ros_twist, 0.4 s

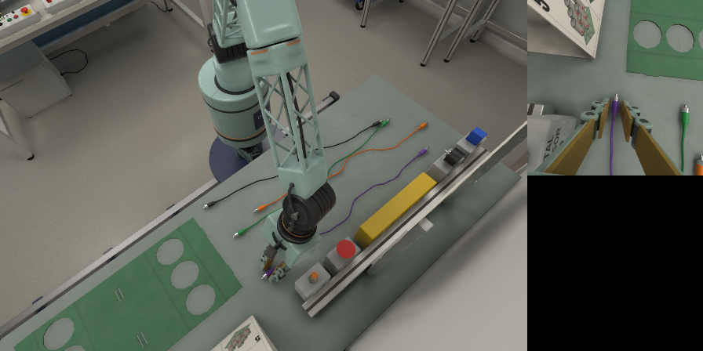R 561 -581 28, -13 -34 -93, -94 35 0, 27. Base. Camera 703 -707 953, -31 35 -88, 84 54 -8

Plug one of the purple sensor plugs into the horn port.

twist: {linear: {x: -0.001, y: 0.000, z: 0.000}, angular: {x: 0.00, y: 0.00, z: 0.00}}
gripper: {position: 0.019}
cmd_vel: {linear: {x: 0.000, y: 0.000}, angular: {z: 0.000}}
